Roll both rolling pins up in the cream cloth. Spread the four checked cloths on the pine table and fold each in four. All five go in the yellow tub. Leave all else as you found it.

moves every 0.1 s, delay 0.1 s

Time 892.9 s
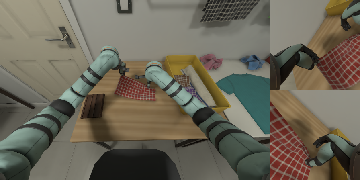C553 R522625353498600493526508596053t513506604i518572605m503572605e571601286 L480610358498600493477493403000t512460601i518453605m504454603e424593292 E500546

R501507494502502499500
R501508497
R500508498
R500508498m501500500
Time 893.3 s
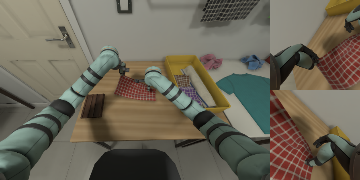C553 R523629351499600495528505596054t513506604i518572605m503573605e571603283 L480610358498600493477493403000t512460601i518453605m504454603e424593292 E500546

R501506499
R500504499
R500502498
hold
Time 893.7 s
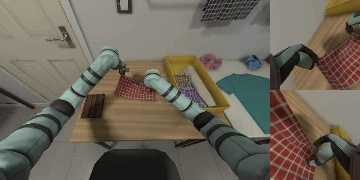C553 R522632351499600495528505596054t513506604i518572605m504573605e572604282 L480610358498600493477493403000t512460601i518453605m504454603e424593292 E500546

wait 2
Rt500505500i500495500m500495500
Rt500510500m500497500
Rt500503500i500498500m500498500
Rt500505500i500497500m500499500
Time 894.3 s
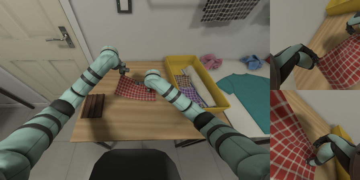C553 R523632350499600495528505596047t513510604i518569605m504570605e572604282 L480610358498600493477493403000t512460601i518453605m504454603e424593292 E500546

Rt501512498i500491499m500495499
Rt500503500i500495500m500495500
hold
Rt500503500i500497500
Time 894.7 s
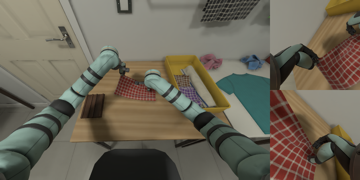C553 R523632350499600495528505596033t513519603i518562605m504566604e572604282 L480610358498600493477493403000t512460601i518453605m504454603e424593292 E500546

Rt501514497i500490498m500497499
Rt500503500i500496500m500496500
hold
Rm499497501
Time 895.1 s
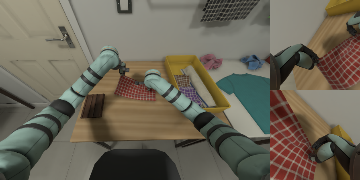C553 R523632350499600495528505596022t514525603i518556604m504563604e572604282 L480610358498600493477493403000t512460601i518453605m504454603e424593292 E500546

Rt500505499i500496499m500499500
Rt501517496i500489497m500496499
Rt500502501i500498500m500496500
hold
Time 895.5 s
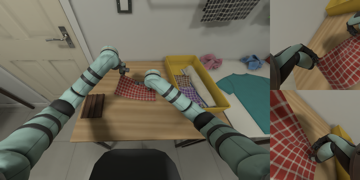C553 R523632350499600495528505596018t513527603i518554604m504560605e572604282 L480610358498600493477493403000t512460601i518453605m504454603e424593292 E500546

Rt500495502i500503502m500500501
Rt501507498i500495499m500498499
Rt500502500i500497500m500496500
hold
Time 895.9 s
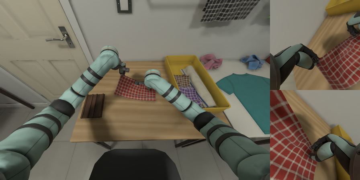C553 R523632350499600495528505596016t513527604i518554605m504557605e572604282 L480610358498600493477493403000t512460601i518453605m504454603e424593292 E500546

Rm500496501
Rt500504499i500497499m500499499
Rt499500500i500499500m500498500
Rt500502500i500499500
Rt501512496i500493498m500495499
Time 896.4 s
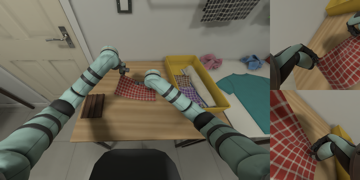C553 R523632350499600495528505596009t513530604i518550604m504552605e572604282 L480610358498600493477493403000t512460601i518453605m504454603e424593292 E500546

Rt500501500i500498500m500497500
Rt501508498i500495499m500497499
Rt499495503i500503502m500500501
Rt500499500i500501500m500499500
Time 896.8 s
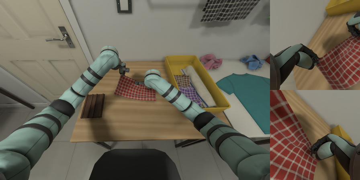C553 R523632350499600495528505596000t513535603i518547604m504548604e572604282 L480610358498600493477493403000t512460601i518453605m504454603e424593292 E500546

Rt500506498i499496498m500497499
Rt500502500i500496500m500496500
Ri500499501
Ri500498501m500497501
Rt500502501i500496500m500496500
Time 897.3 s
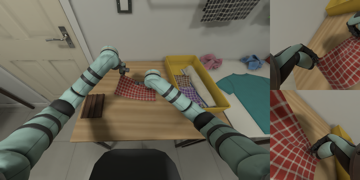C553 R523632350499600495528505596000t513535604i518546605m504546605e572604282 L480610358498600493477493403000t512460601i518453605m504454603e424593292 E500546

Rm500495500
Rt500504501i500495500m500495500
Rt500506500i500495499m500495500
Ri500495499
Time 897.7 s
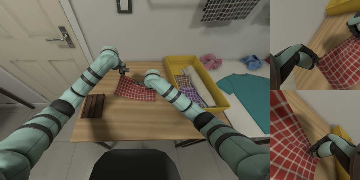C553 R523632350499600495528505596000t513535605i518544606m503541606e572604282 L480610358498600493477493403000t512460601i518453605m504454603e424593292 E500546

Rt501512496i499492497m500495498
Rt503525490i498484493m501492495
Rt505536482i497477488m502488493
Rt506537479i497475486m502488493
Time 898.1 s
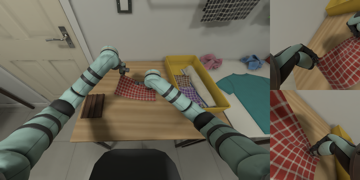C553 R523632350499600495528505596000t512538605i518542606m503538605e572604282 L480610358498600493477493403000t512460601i518453605m504454603e424593292 E500546

hold
Rm502489493
Ri497478487
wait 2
R500497499
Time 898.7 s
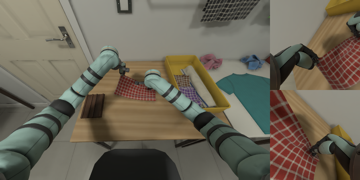C553 R523632350499600495528505596000t512544603i518540605m503537605e572604282 L480610358498600493477493403000t512460601i518453605m504454603e424593292 E500546

hold
R500496499t506530481
R500495499
R500494499
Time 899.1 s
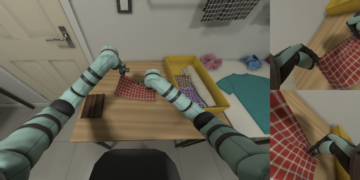C553 R523632350499600495528505596000t512544603i518541605m503537605e572604282 L480610358498600493477493403000t512460601i518453605m504454603e424593292 E500546

R500493499
R500492499
R500491499
R500489499
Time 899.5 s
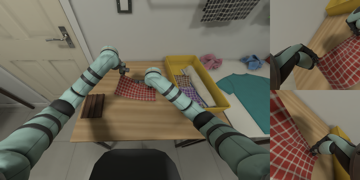C553 R523629351499600495528505596000t512544603i518541605m503537605e571604282 L480610358498600493477493403000t512460601i518453605m504454603e424593292 E500546

R500488499
R500488499t501493501i500501500m500505500
R499488499
R499492499t500493500i500501500e501496504
